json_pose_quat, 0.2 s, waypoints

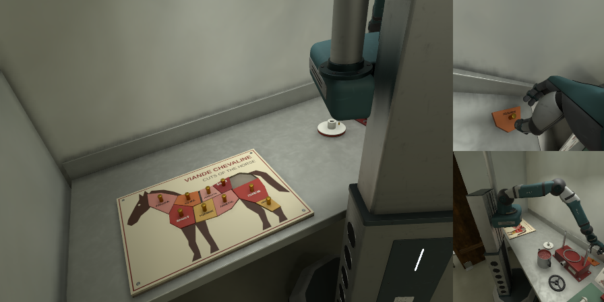R 715 -150 106, -1 0 -100, 97 -25 -1, 40, tips 15 19 124, 24 74 125, 7 75 125. Base. Camera -584 330 637, 81 12 -57, 5 -99 -14
{"arm": {"position": [0.715, -0.150, 0.106], "rotation": [0.006, -0.789, -0.614, 0.004], "gripper": 0.040, "thumb": [0.015, 0.019, 0.124], "index": [0.024, 0.074, 0.125], "middle": [0.007, 0.075, 0.125]}, "base": [0.000, 0.000, 0.000]}

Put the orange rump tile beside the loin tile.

{"arm": {"position": [0.716, -0.157, 0.105], "rotation": [0.003, -0.792, -0.611, 0.001]}}
